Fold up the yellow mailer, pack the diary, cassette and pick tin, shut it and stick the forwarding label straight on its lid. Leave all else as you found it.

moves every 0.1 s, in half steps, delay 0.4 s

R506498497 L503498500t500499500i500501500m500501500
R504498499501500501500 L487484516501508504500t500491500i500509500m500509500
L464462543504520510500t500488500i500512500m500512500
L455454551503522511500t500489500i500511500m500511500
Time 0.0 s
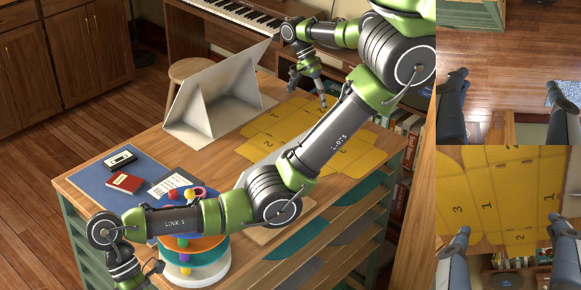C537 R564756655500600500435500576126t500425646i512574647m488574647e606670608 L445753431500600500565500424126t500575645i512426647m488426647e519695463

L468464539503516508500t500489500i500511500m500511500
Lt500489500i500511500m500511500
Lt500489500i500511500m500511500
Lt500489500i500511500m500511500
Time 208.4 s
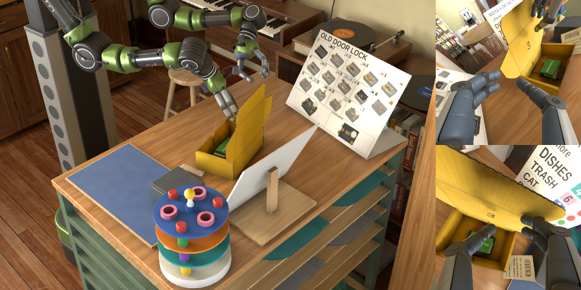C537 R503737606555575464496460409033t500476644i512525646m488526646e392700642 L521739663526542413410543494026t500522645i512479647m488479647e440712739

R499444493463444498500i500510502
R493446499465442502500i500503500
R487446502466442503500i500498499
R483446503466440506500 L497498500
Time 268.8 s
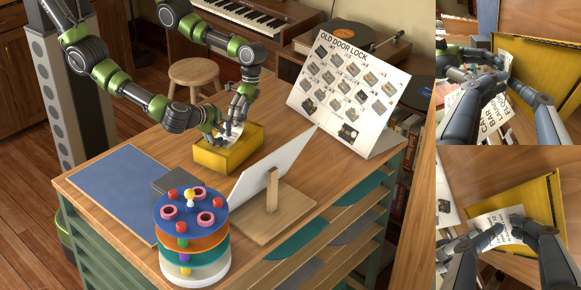C537 R493769617541586531433551447011t500483645i512511645m488512645e390699633 L502765632460557428534582546000t500508645i512491646m488490646e452703717

Ri500522505m500519505 L501500504t500503500
Ri500523505m500519505 L503500506
L503498506t500499500
Ri500524505m500520505 L504498507i500499500
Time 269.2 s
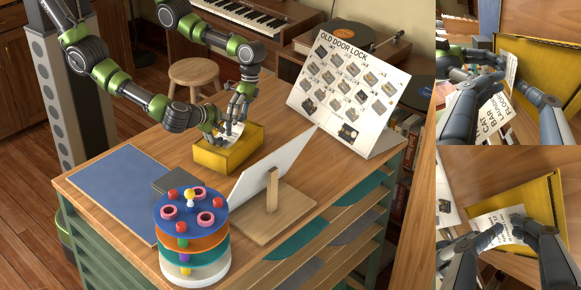C537 R493768617541586531433552447012t500483645i512512646m488513646e390699633 L501764631460557428534582546014t500517645i512486646m488486646e452703717

Ri500524505 L504498507t500497500
Ri500525505m500520505 L506498508t500497500
Rm500521505 L506498508t500497500
Ri500526505 L506498508t500497499
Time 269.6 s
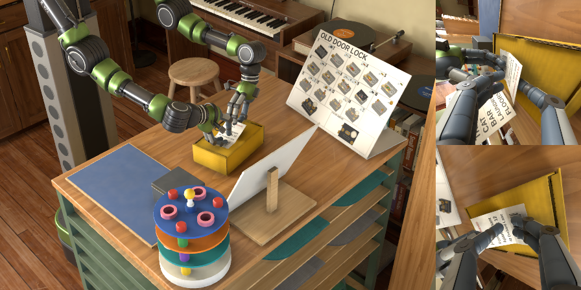C537 R493768617541586532433552447013t500483645i512513646m488514646e390699633 L501764632460557428534582546016t500520645i512486646m488486647e452703718

Rm500521505 L507496507t500497499
Ri500527505m500522505 L507496507
R500500500500500500500 L500500500t500497499
Ri500528505
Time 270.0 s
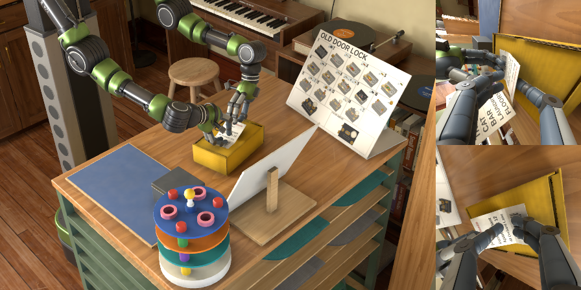C537 R493768617541586532433552446013t500483645i512513646m488514646e390699633 L501764632460557428534582546015t500517646i512485646m488486647e452704718

hold
L499498499
Ri500520503m500515503 Lt500499499
Ri500519503m500514502
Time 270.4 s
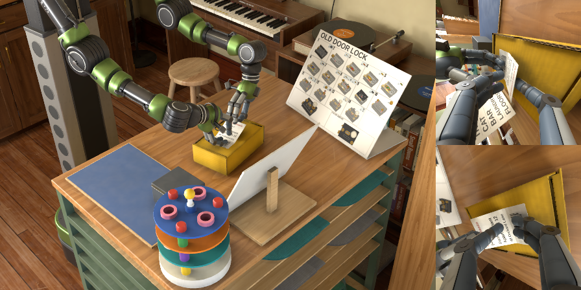C537 R494767617541586532433552446017t500483645i512517647m488517647e391699633 L502764633460557428534582546013t500516646i512485646m488486647e452704718

Ri500517503m500512502
Ri500516503m500511502
Ri500515503m500510502 L500498500500498500500t500501500
Ri500514503m500509502 L500498500500490500500
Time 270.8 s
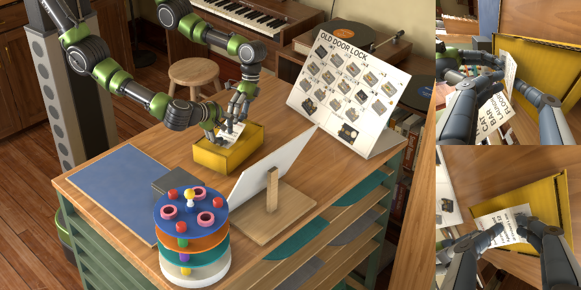C537 R494766618541585532434552446021t500483645i512521648m488521649e390699633 L502764633460557428534582546012t500514645i512485646m488486647e451704718

Rm500508501 L501498501500484500500
Ri500513503m500508501 L501498501501478499500
Ri500512503m500507501 L501498501501476499500
Rm500506501 L501498501500476500500
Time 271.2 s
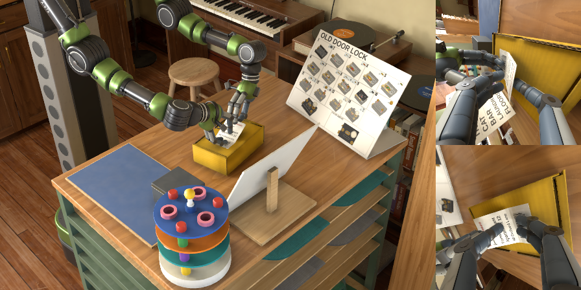C537 R494767617541585532434552446020t500483645i512520648m488521648e390699633 L502764633461557428533582547012t500515645i512485646m488486647e451704718

Ri500511502m500505501 L501500501500482500500
Rm500504501 L500500500500498500500t500501501
Ri500510502 L500500500500512500500
Rm500503501 L500500500500524500500
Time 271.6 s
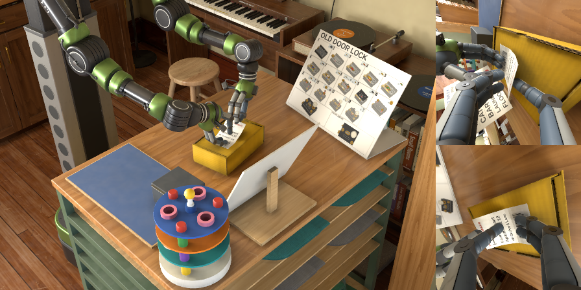C537 R494767617541585532433552446019t500483645i512519648m488520648e390699633 L502764633470558424528582551013t500515645i512485646m488486647e448706721

Ri500510502m500503501 L501500501500528500500
Ri500509502m500502501 L501500501500530500500
Rm500502501 L501500501500530500500
Ri500509503m500501501 L500498500500530500500
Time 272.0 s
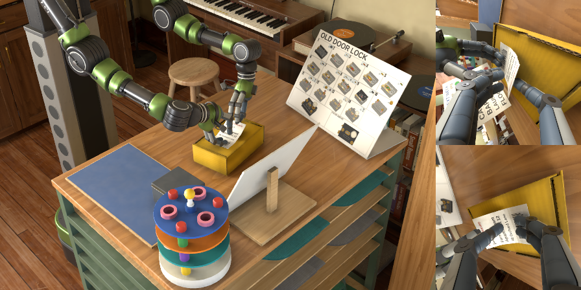C537 R494767617541586532433552446018t500483645i512518647m488519647e390699633 L502764633469557424529582550014t500516646i512485646m488486647e448706720

Rm500501501 L500498500500530500500
Ri500508503m500501501 L500498500500530500500
Rm500500501 L501498501500524500500
L501498501500508500500
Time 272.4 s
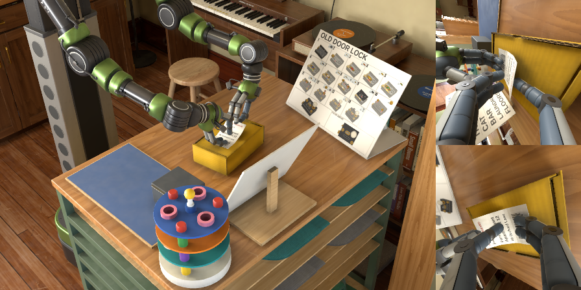C537 R494767617541586532433552446018t500483645i512518647m488518647e390699633 L503764633457557431537582545014t500516646i512485646m488486647e454702717

Ri500508502 L499500501500492500500
L497500503500482500500
Ri500508502m500501500 L496500501500478500500
Rm500500499 L497498500500476500500
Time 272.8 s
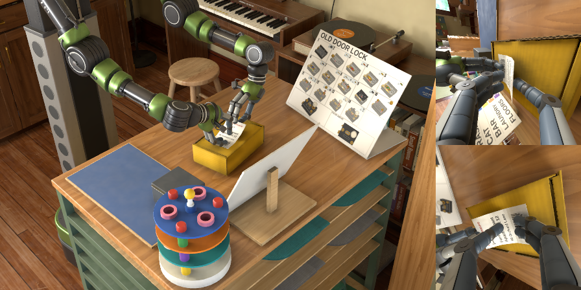C537 R494767617541586532433552446017t500483645i512517647m488517648e390699633 L503764633448557437542582539014t500516646i512485646m488486647e458699714

Ri500507502 L497498500500478500500
L499500501500484500500
L499500501
Rm500499500
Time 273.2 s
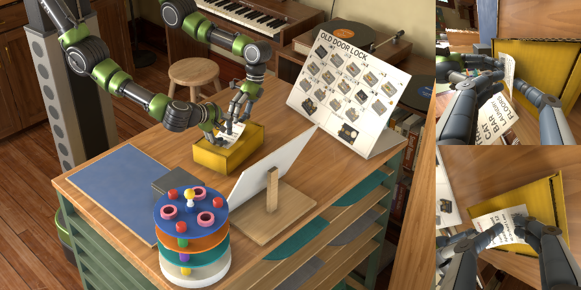C537 R494767617541586531433552446016t500483645i512517647m488517647e390699633 L502764633455557432538582544014t500516646i512485646m488486647e454702716

hold
hold
L503500506
L507500510
